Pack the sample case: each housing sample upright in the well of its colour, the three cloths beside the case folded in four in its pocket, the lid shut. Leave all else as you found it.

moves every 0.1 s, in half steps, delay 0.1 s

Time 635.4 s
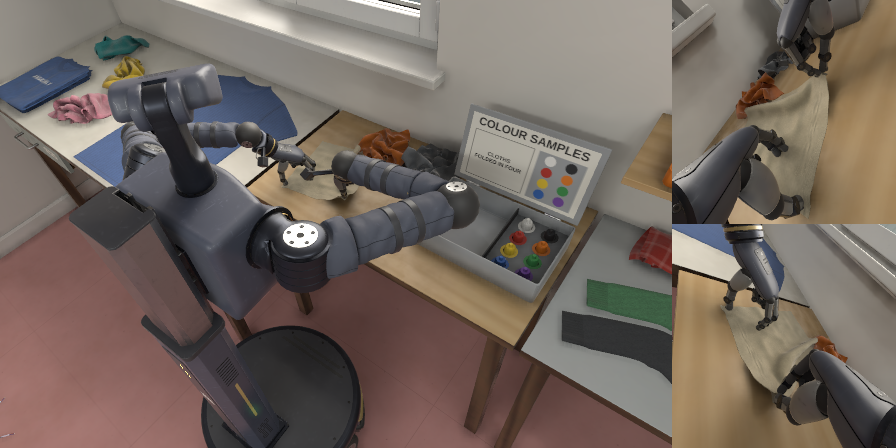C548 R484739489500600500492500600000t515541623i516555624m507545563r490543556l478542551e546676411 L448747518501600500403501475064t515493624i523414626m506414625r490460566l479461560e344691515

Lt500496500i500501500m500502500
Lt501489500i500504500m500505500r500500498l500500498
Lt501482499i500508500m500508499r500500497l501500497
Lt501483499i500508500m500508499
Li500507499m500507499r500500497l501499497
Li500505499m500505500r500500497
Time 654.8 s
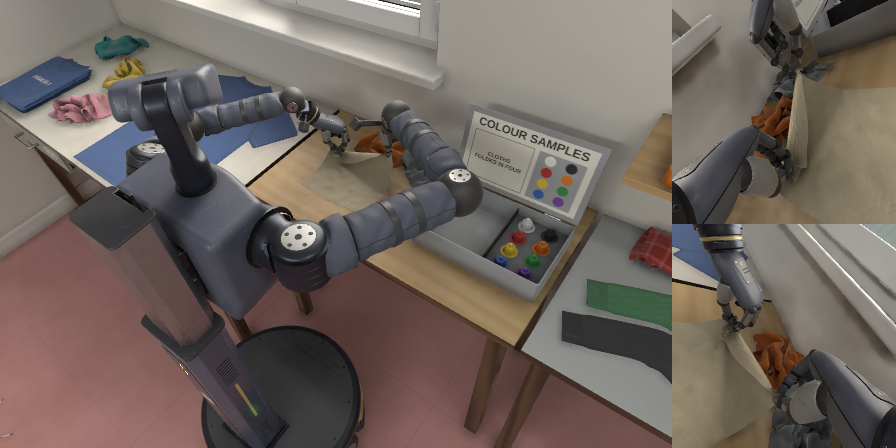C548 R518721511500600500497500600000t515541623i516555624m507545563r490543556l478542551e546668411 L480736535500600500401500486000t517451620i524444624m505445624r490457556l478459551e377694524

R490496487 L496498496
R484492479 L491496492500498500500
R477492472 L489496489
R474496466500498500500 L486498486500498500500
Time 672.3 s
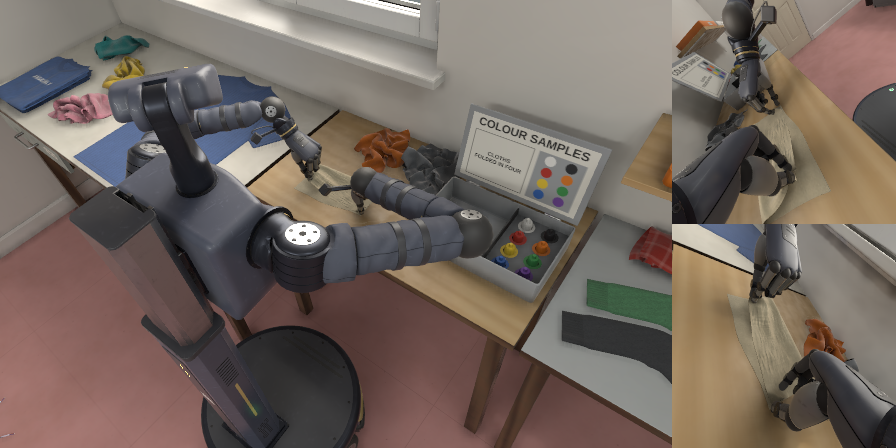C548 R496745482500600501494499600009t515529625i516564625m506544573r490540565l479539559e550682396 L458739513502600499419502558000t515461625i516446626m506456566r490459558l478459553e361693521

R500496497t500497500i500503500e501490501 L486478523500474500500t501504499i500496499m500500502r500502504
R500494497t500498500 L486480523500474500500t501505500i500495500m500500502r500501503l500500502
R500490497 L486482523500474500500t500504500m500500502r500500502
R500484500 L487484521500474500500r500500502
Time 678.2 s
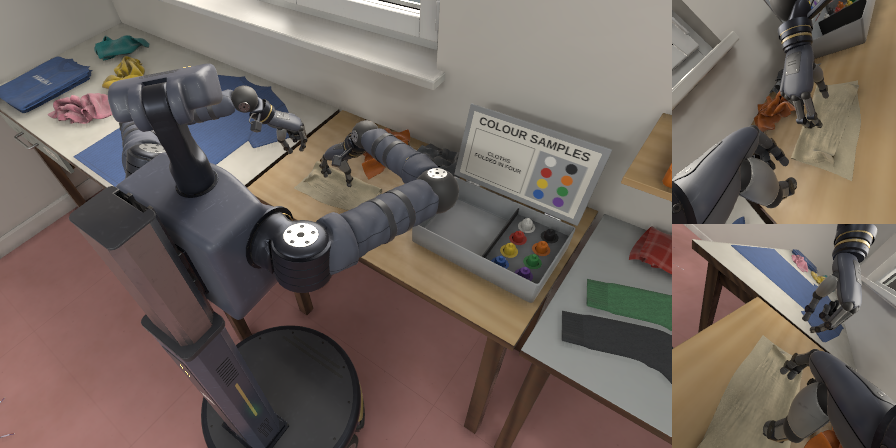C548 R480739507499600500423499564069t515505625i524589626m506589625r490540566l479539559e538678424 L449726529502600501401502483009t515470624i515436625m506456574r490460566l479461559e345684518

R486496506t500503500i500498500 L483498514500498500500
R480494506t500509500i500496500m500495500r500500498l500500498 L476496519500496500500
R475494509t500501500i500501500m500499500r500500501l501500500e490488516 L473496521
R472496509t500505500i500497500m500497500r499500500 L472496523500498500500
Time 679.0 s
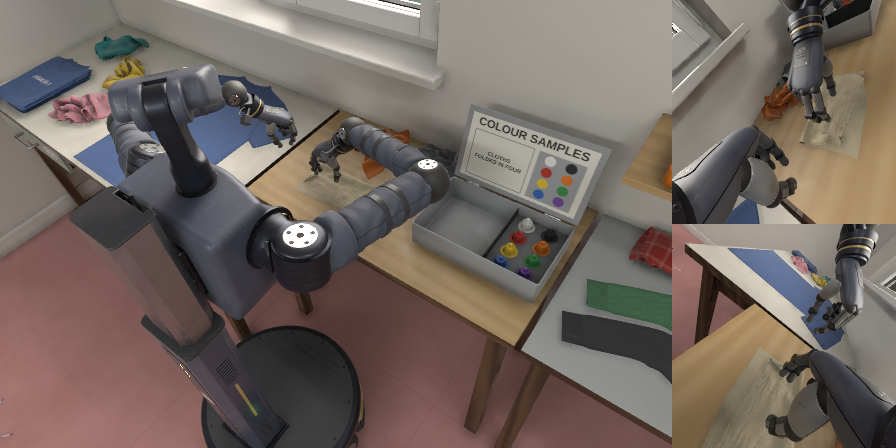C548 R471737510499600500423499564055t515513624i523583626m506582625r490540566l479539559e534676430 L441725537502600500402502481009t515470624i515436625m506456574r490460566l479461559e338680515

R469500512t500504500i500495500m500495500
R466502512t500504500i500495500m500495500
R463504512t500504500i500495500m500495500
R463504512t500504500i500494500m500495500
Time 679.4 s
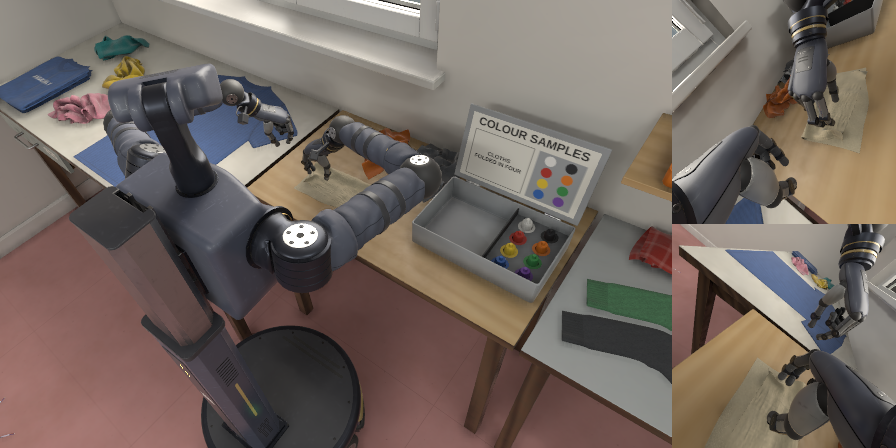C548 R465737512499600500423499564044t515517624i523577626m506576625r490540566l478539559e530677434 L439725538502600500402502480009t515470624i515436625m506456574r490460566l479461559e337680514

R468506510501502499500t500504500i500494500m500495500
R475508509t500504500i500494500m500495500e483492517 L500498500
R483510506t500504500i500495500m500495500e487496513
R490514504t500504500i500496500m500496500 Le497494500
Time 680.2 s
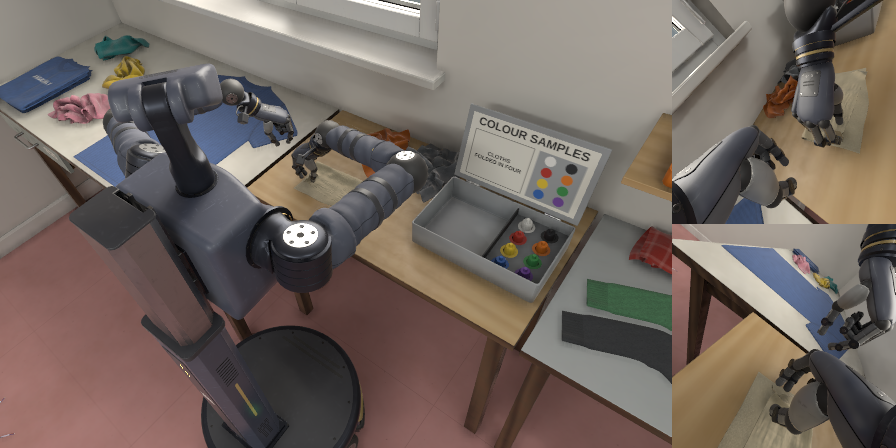C548 R456743515499600501424499565024t516526624i523565626m506566625r490540566l478539559e524679439 L439725538502600500402502480009t515470624i515436625m506456574r490460566l479461559e337679514

Rt499501500i500501500m500501500r500500501
Rm500502501r500500501l500500501
Rt500501501i500499501m500498501
Rt500502500i500499500m500499500
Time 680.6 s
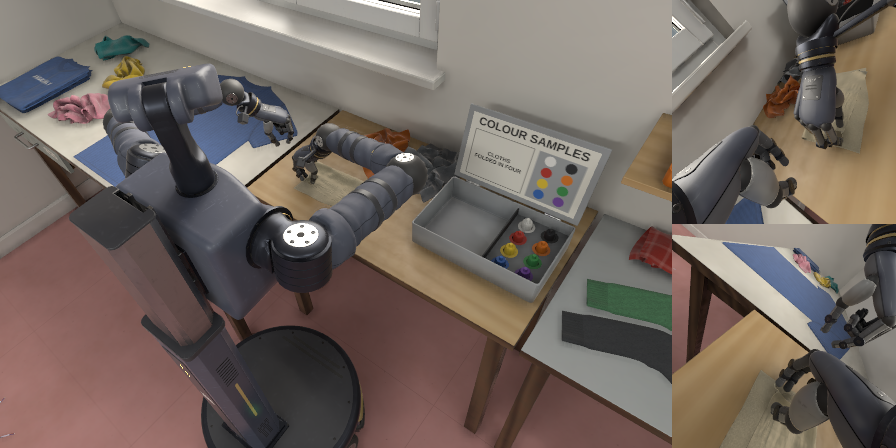C548 R456744515499600501424499565022t515528624i523565625m506565625r490540566l479539559e524679439 L439725538502600500402502480009t515470624i515436625m506456574r490460566l479461559e337679514

R500500500t501508498i500495499m500496499r500500498l500500499
Rt500503499i500498499m500498499r499500500l500499500
Rt500507498i500496499m500496499r500500498l500500498
Rt499500502i500497501m500496501r500500501l500500501
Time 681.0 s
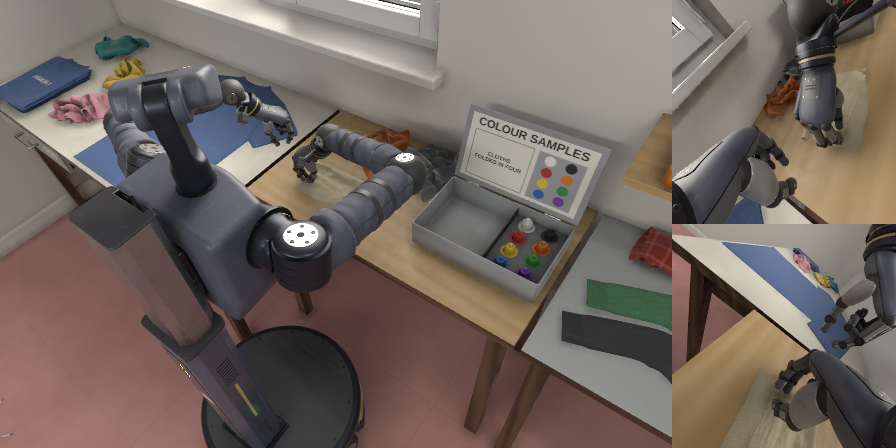C548 R456744515499600501424499565012t515534623i523561625m506561624r490540565l479539559e524679439 L439725538502600500402502480009t515470624i515436625m506456574r490460566l479461559e337679515

hold
Rt500500502i500497501m500497501
Rt500505500i500494500m500495500
Rt500507500i500494500m500494500
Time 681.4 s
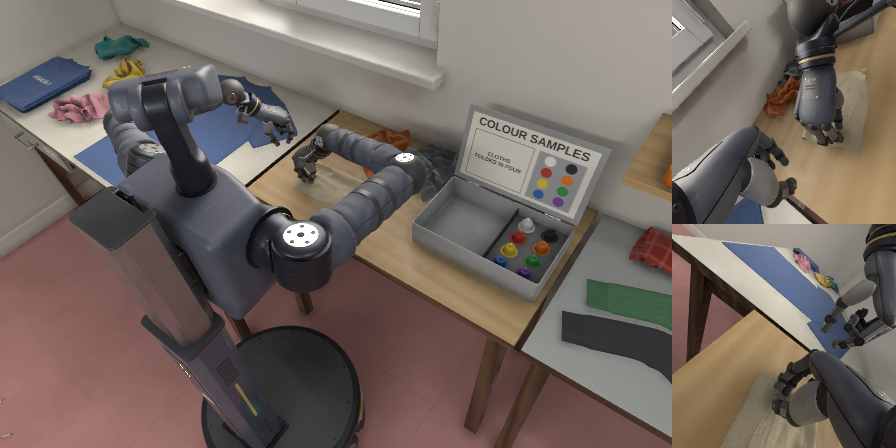C548 R456744515499600501424499565007t515535625i524557626m506557626r490540566l478539560e524679439 L439725538502600500402502480009t515470624i515436625m506456574r490460566l479461559e337679515

Rt500507500i500493500m500494500
Rt500506500i500493499m500494500
Rt500508499i500493498m500494499
Rt500507499m500496499
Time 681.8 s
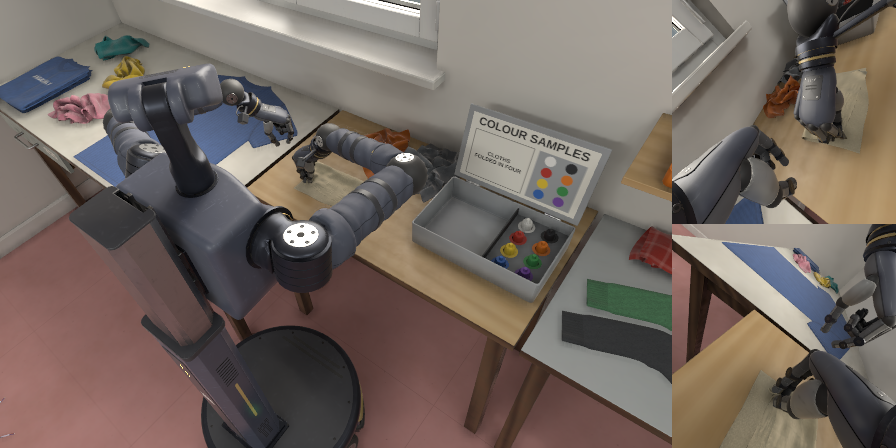C548 R456744515499600501424499565000t515538626i524552626m507553627r490540566l478539560e524679439 L439725538502600500402502480009t515470624i515436625m506456574r490460566l479461559e337679515

Rt501512496i498494498m499494497r500500499l501500499
Rt502519493i497491497m499491495r500500497l501500497
Rt502525491i496488495m498487493
Rr500500497l501500497
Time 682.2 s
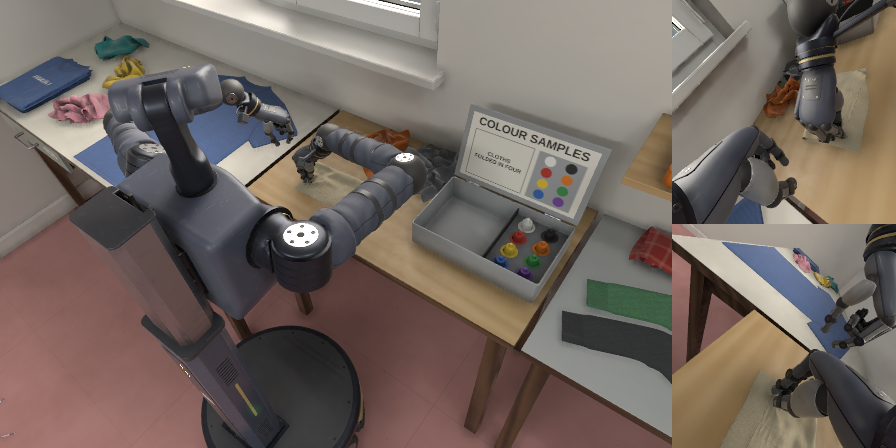C548 R456744515499600501424499565000t515539626i525550626m507552627r490540564l479539558e524679439 L439725538502600500402502480009t515470624i515436625m506456574r490460566l479461559e337679514

Rr500500497l501500497
hold
Rr500500497l500500498
Rr500500497l500500498
Rl500500498
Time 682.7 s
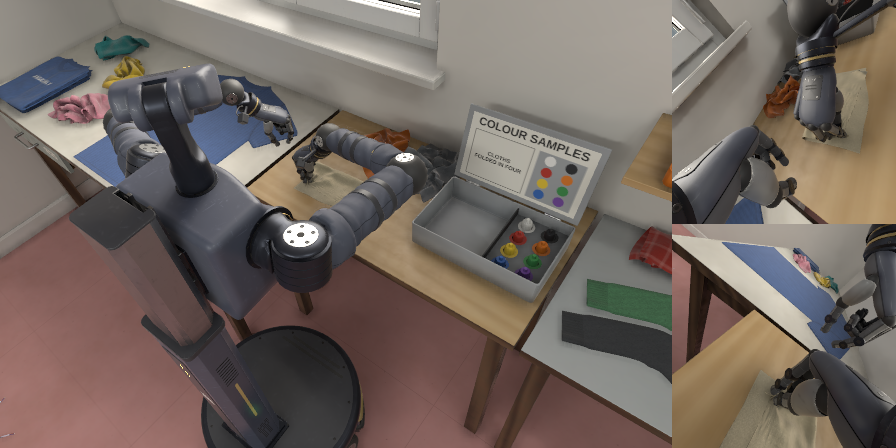C548 R456744515499600501424499565000t515541626i526549625m503550626r490540560l479539554e524679439 L439725538502600500402502480009t515470624i515436625m506456574r490460566l479461559e337679514

R500498500r500501497l500501498
R499496499
R497492497l500501499
R496490496r499501499l500501499
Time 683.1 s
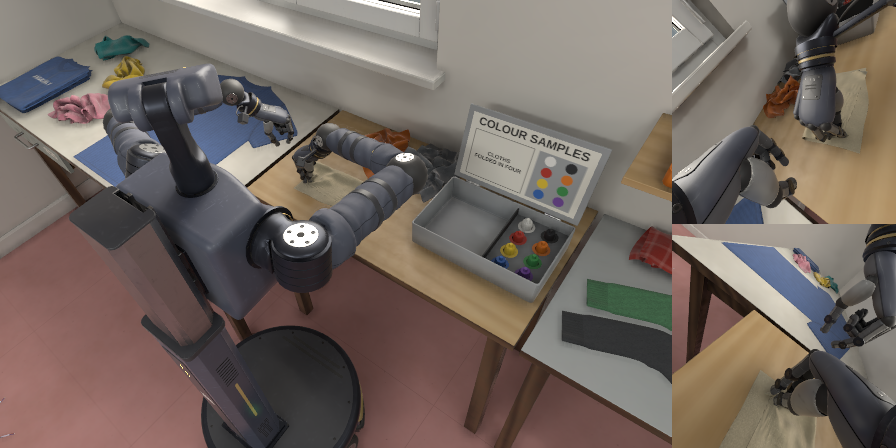C548 R456744515499600501424499565000t515541626i526549625m503550626r490541557l479540552e524679439 L439725538502600500402502480009t515470624i515436625m506456574r490460566l479461559e337679514

R496492496
R494496494r500502499l500501499
R491498494
R490498493
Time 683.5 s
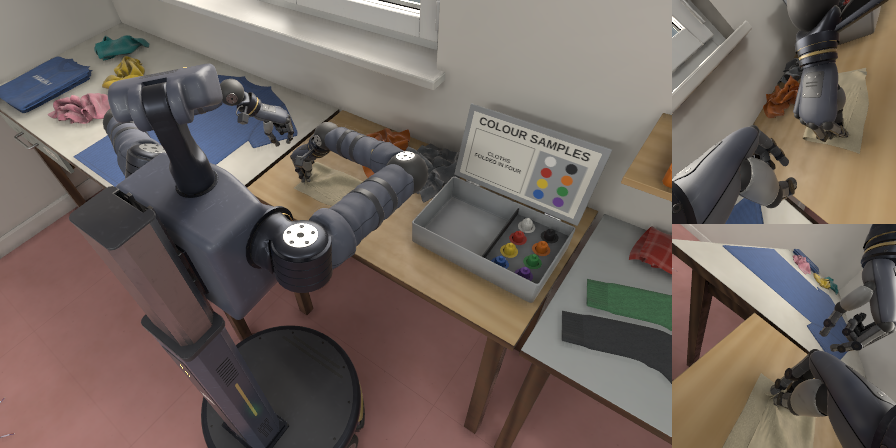C548 R455742514499600501424499565000t515541626i526549625m503550626r490542556l478541551e524678439 L439725538502600500402502480009t515470624i515436625m506456574r490460566l479461559e337679514

R489498492
R490500493r499501500
R491500494
R496500496
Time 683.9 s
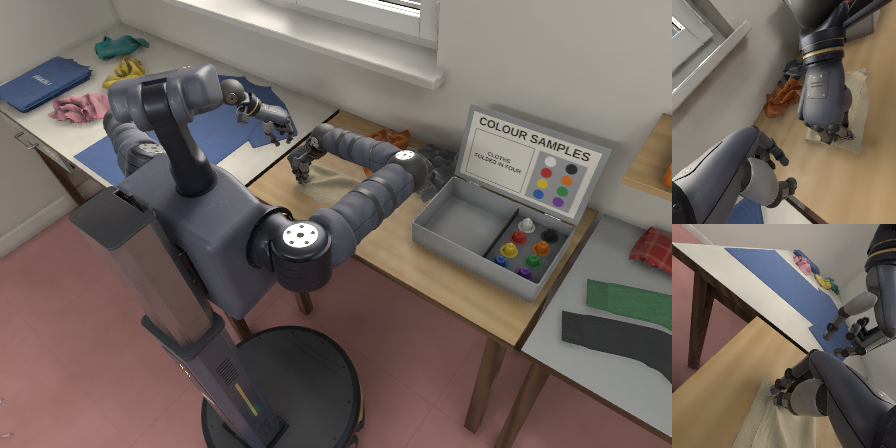C548 R453742513499600501424499565000t515541626i526549625m503550626r490543556l478542551e524678440 L439725538502600500402502480009t515470624i515436625m506456574r490460566l479461559e337679514

hold
hold
hold
R499500499
R499500496
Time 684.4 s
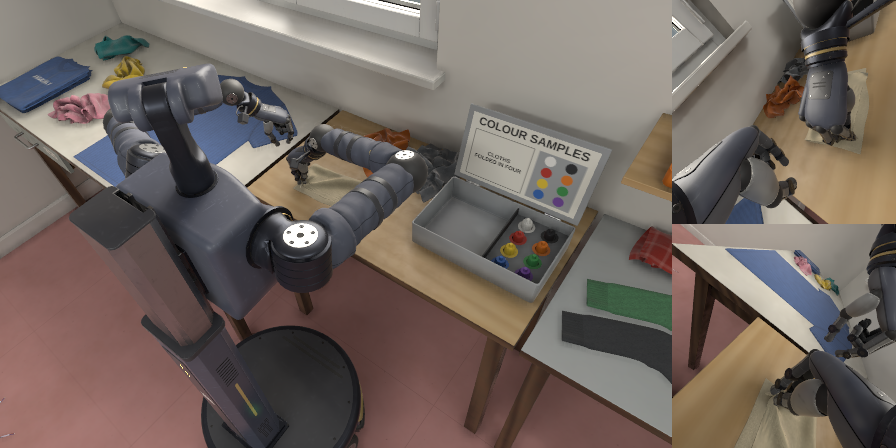C548 R452742512499600501424499565000t515541626i526549625m503550626r490543556l478542551e524678440 L439725538502600500402502480009t515470624i515436625m506456574r490460566l479461559e337679515

R496500493
R497500492
R496502490
R496504493
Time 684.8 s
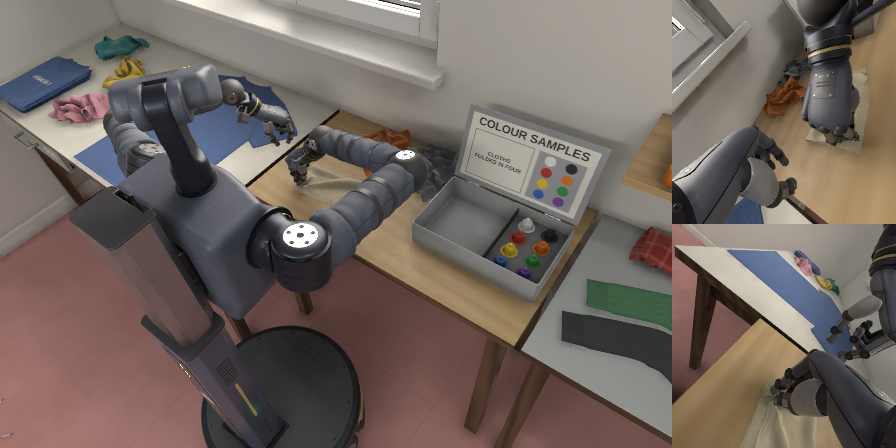C548 R452742511499600501424499565000t515541626i526549625m503550626r490543556l478542551e524677439 L439725538502600500402502480009t515470624i515436625m506456574r490460566l479461559e337679514

R496504493
R497504494
R497506497
R497508497
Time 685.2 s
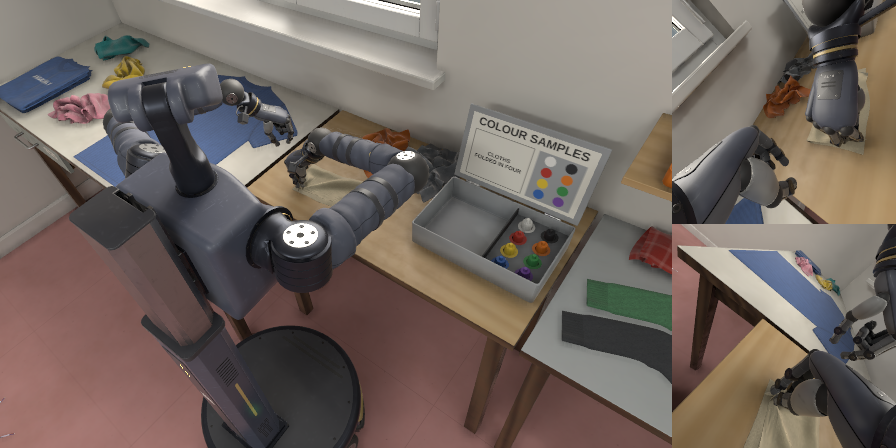C548 R451744510499600501424499565000t515541626i526549625m503550626r490543556l478542551e524678439 L439725538502600500402502480009t515470624i515436625m506456574r490460566l479461559e337679514

R499508499
hold
R500504500t501516494i496494497m503494496r500499502l500499501
Rt501507497i497498499m503499498r500499503l501498506
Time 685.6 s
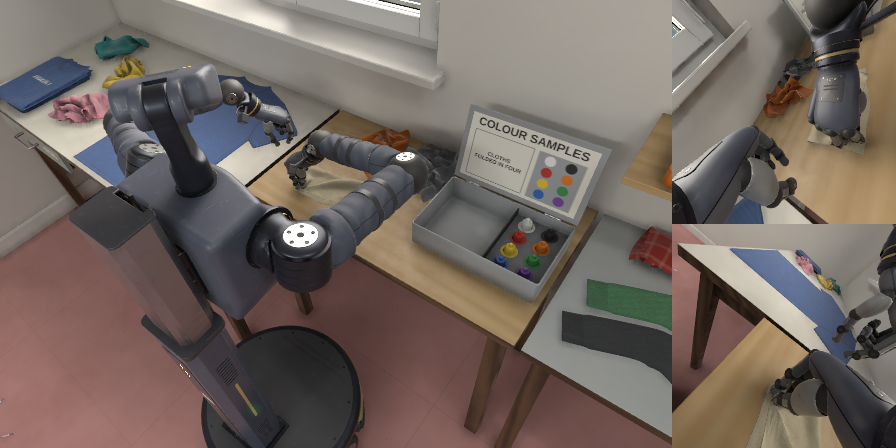C548 R451745509499600501424499565000t515541626i526549625m503550626r490543556l478542551e524679439 L439725538502600500402502480009t515470624i515436625m506456574r490460566l479461559e337679514

Rt500492499i498510500m502510499r500498508l501498505
Rt500490499i499513501m501511499r500498507
Rt500489499i498513500m501511500l500500502
Rt500495499i499505499m501505500r500499503l500500502
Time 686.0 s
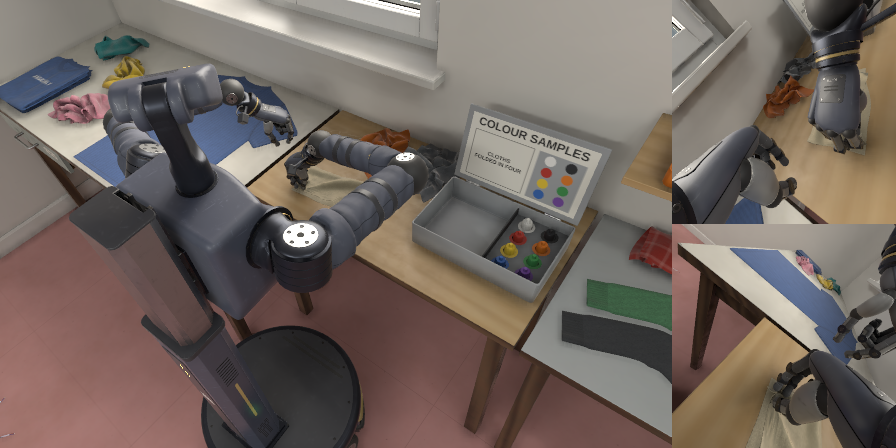C548 R451745509499600501424499565010t515535625i525560626m506559625r490541564l479539556e524679439 L439725538502600500402502480009t515470624i515436625m506456574r490460566l479461559e337679514

Rt500499500i499500499m500501500
Rt500498500i500501500m500502500l500500502
hold
Rt500495500i500504500m500504500
Rm500503500l501500501
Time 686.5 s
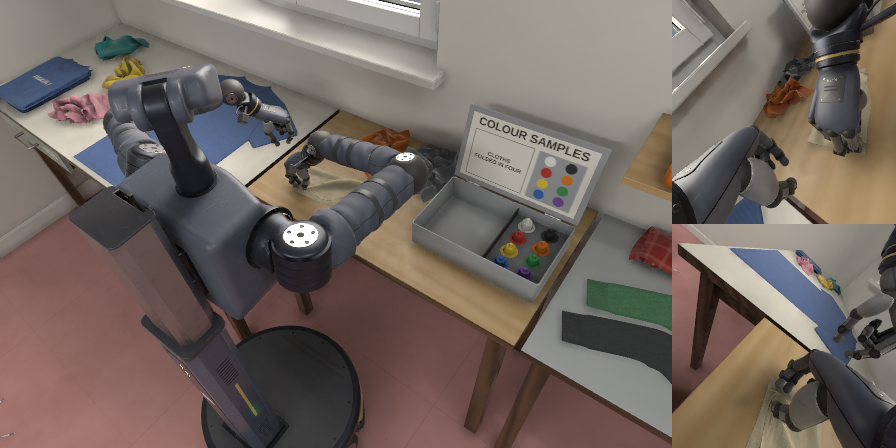C548 R451745509499600501424499565019t515530624i523564626m506564625r490540566l478539559e524679439 L439725538502600500402502480009t515470624i515436625m506456574r490460566l479461559e337679514

Ri500503500
hold
Rt500498500i500503500m500503500
R500496500
R500492500t500496500i500503500m500504500
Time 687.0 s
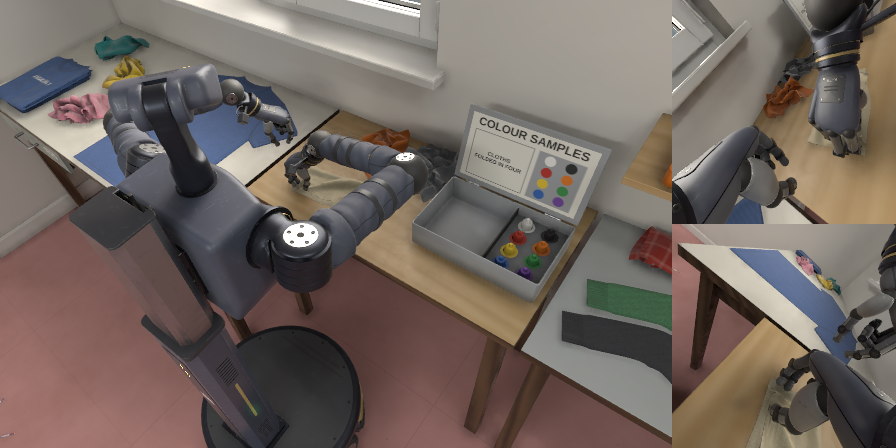C548 R451745509499600501424499565026t515526624i523568625m506567625r490540566l479539559e524679439 L439725538502600500402502480009t515470624i515436625m506456574r490460566l479461559e337679514

R500486500
R501480499t500496500i500504500m500504500
R504474499t500497500
R506472500i500502500e506476500
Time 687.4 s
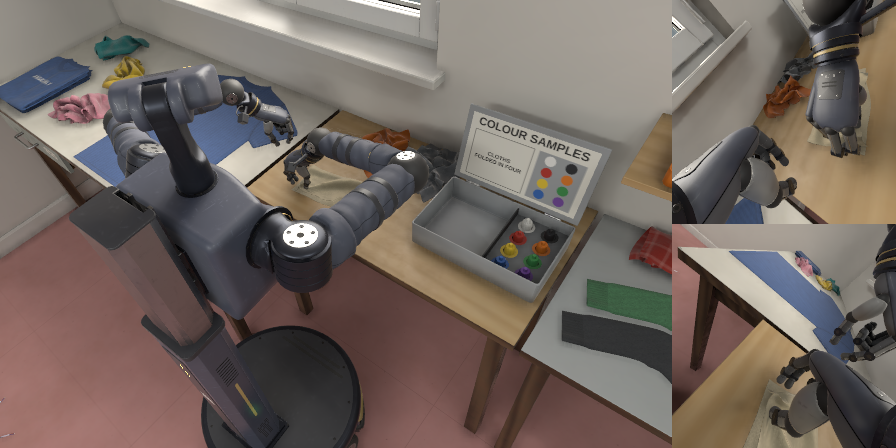C548 R451742509499600501424499565034t515523624i524571625m506572625r490540566l479539559e525677439 L439725538502600500402502480009t515470624i515436625m506456574r490460566l479461559e337679514

R503482500e503484500
hold
R500500500
hold
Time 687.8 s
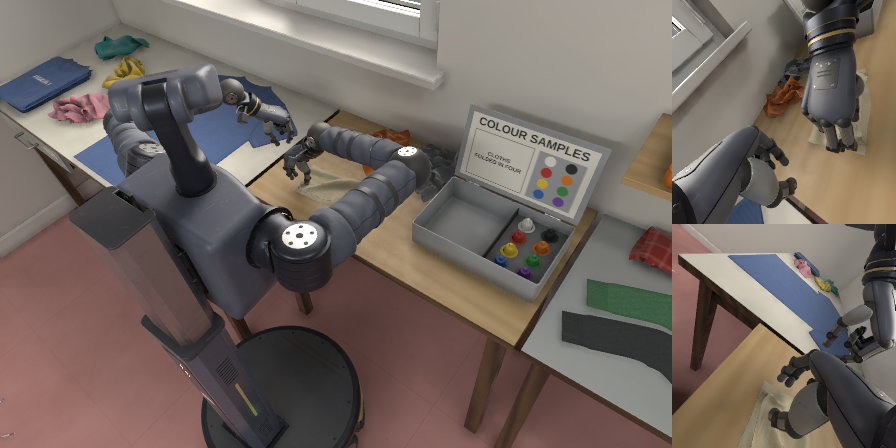C548 R451738509499600501424499565038t515521624i524573625m506574625r490540566l479539559e525675439 L439725538502600501402502480009t515470624i515436625m506456574r490460566l479461559e337679514

Rt500499500i500501500
R504498499
R510494499t500497500i500503500m500503500
R520490500
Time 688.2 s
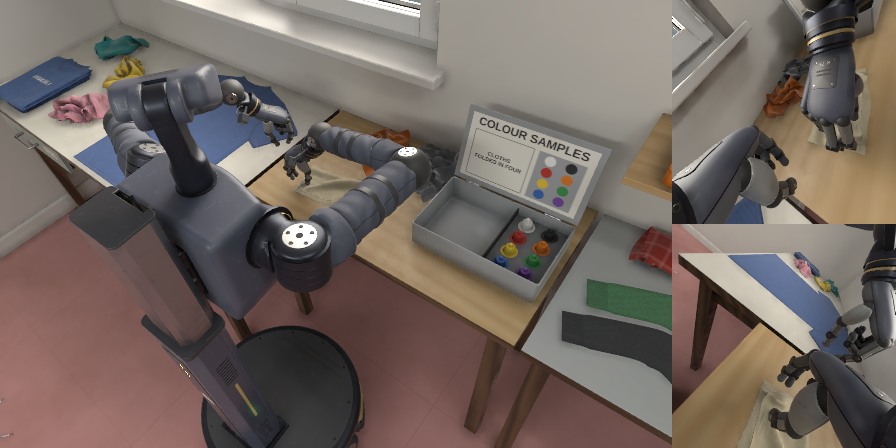C548 R452738509499600501424499565040t515520624i524574625m506574625r490540566l479539559e526674438 L439725538502600500402502480009t515470624i515436625m506456574r490460566l479461559e337679514

R530488498t500496500i500504500m500504500
R538488498t500495500i500504500m500504500
R542490497
R544496495t500495500i500504500m500504500
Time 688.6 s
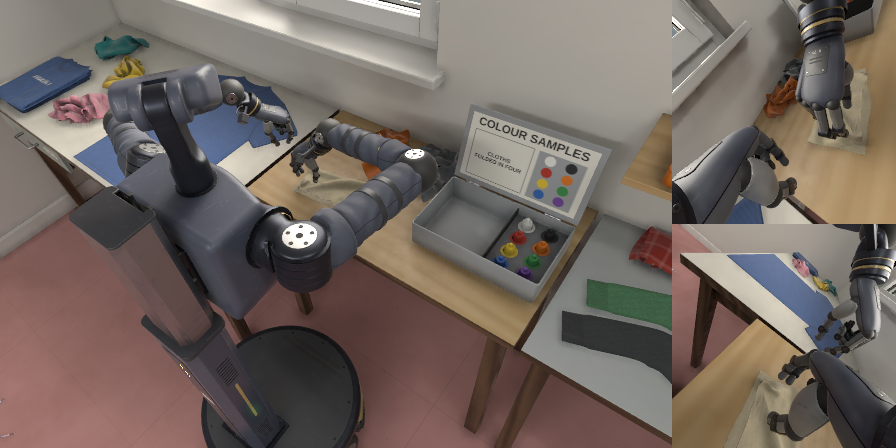C548 R459736509499600501424499565048t515515624i524579625m506579625r490540566l479539559e529674436 L439725538502600500402502480009t515470624i515436625m506456574r490460566l479461559e337679514

R542500494m500503500
R542502494t500495500i500505500m500505500
R545504494m500503500
R544506493t500495500i500505500m500505500e520502474
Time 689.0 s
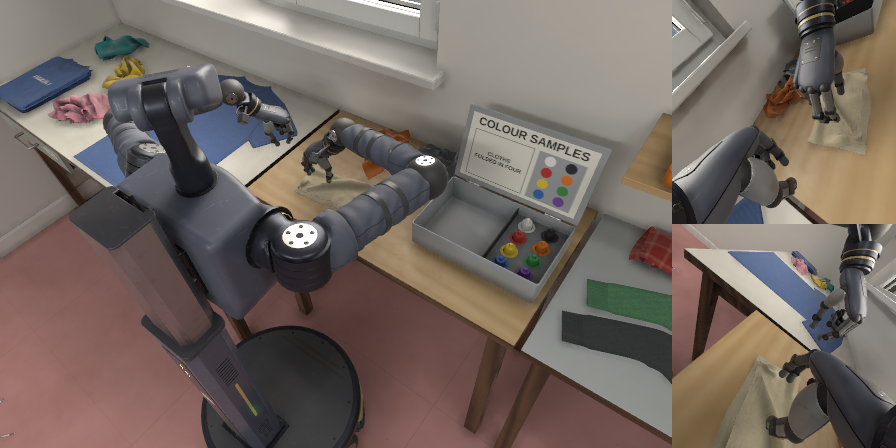C548 R469736508499600501424499565059t515510624i524584625m506584625r490540566l479539559e534675430 L439725538502600500402502480009t515470624i515436625m506456574r490460566l479461559e337679514

R544510493m500503500e518502476
R538512493t501495500i500505500m500505500e515506479
R532514493i500503500e513508482
R524510496i500503500m500503500
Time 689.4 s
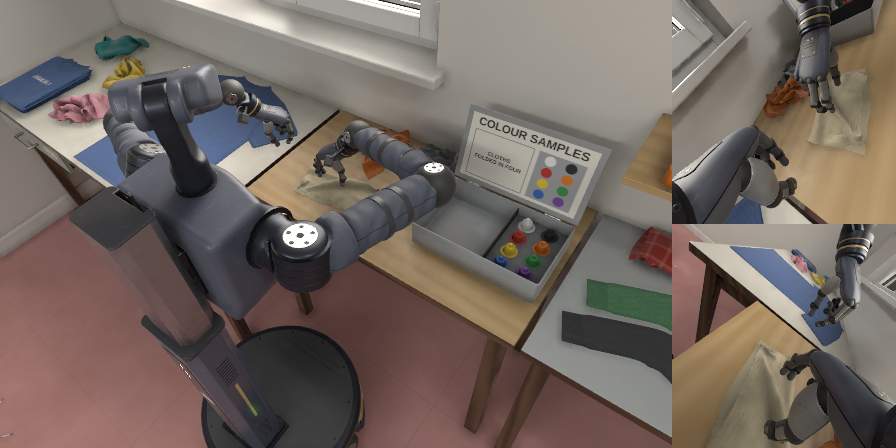C548 R476738507499600501424499565068t515505624i524588625m506588625r490540566l479539559e537676426 L439725538502600500402502480009t515470624i515436625m506456574r490460566l479461559e337679514

R516506496
R507502499t500499500
hold
hold
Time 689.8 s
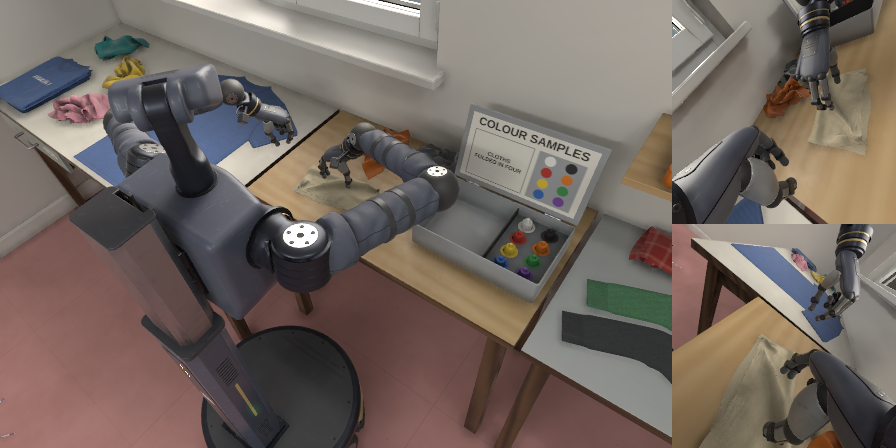C548 R479739506499600501424499565071t515504624i524590626m507590625r490540566l479539559e538677424 L439725538502600500402502480009t515470624i515436625m506456574r490460566l479461559e337679515

hold
R497510497500498500500t500501500i500499500m500499500
R496518496500494500500
R493524496500490500500
R494524497500490500500
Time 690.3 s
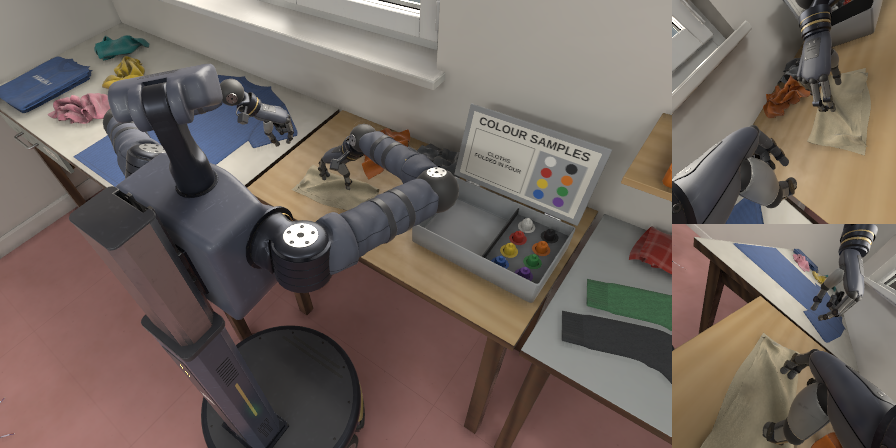C548 R479741506499600501422499563071t515504624i524590625m507589625r490540566l479539559e538678424 L439725538502600500402502480009t515470624i515436625m506456574r490460566l479461559e337679514

R496520499
R499516499
R499512499
R500508500
